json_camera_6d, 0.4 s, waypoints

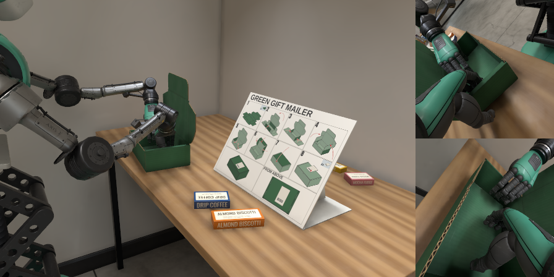R -165 66 1251, 8 93 36, -29 -33 90, 81, tips 14 -2 124, 20 93 126, 4 94 125, -13 95 121, -28 96 106. L -239 -6 1392, -1 94 34, -24 -33 91, 49, tips 14 -20 124, 21 -87 125, 4 -81 125, -12 -81 122, -27 -96 106. Base. Camera 1265, 1 -95 -32
{"right": {"position": [-0.165, 0.066, 1.251], "rotation": [-0.954, 0.178, -0.242, -0.289, -0.326, 0.900], "gripper": 0.081, "thumb": [0.014, -0.002, 0.124], "index": [0.020, 0.093, 0.126], "middle": [0.004, 0.094, 0.125], "ring": [-0.013, 0.095, 0.121], "little": [-0.028, 0.096, 0.106]}, "left": {"position": [-0.239, -0.006, 1.392], "rotation": [-0.971, 0.073, -0.226, -0.238, -0.328, 0.914], "gripper": 0.049, "thumb": [0.014, -0.020, 0.124], "index": [0.021, -0.087, 0.125], "middle": [0.004, -0.081, 0.125], "ring": [-0.012, -0.081, 0.122], "little": [-0.027, -0.096, 0.106]}, "base": [0.000, 0.000, 0.000]}

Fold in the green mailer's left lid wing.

{"right": {"position": [-0.164, 0.083, 1.254], "rotation": [-0.953, 0.171, -0.249, -0.293, -0.317, 0.902], "gripper": 0.079, "thumb": [0.016, 0.001, 0.125], "index": [0.022, 0.096, 0.126], "middle": [0.004, 0.094, 0.125], "ring": [-0.013, 0.094, 0.122], "little": [-0.028, 0.097, 0.106]}, "left": {"position": [-0.238, -0.051, 1.376], "rotation": [-0.969, 0.070, -0.236, -0.246, -0.325, 0.913], "gripper": 0.044, "thumb": [0.015, -0.020, 0.124], "index": [0.021, -0.081, 0.125], "middle": [0.004, -0.075, 0.125], "ring": [-0.012, -0.076, 0.122], "little": [-0.028, -0.091, 0.109]}, "base": [0.000, 0.000, 0.000]}
